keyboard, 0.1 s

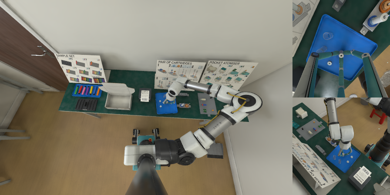R 201 909 302, 1 100 0, 2 0 -100, 15, tips 0 -14 200, 12 7 200, -12 7 200. Base. Camera 941, 0 93 36, 100 0 0

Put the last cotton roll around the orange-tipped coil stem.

> d2 r6 x15 thumb 0 3 -2 index -4 -2 -1 middle 4 -2 -1
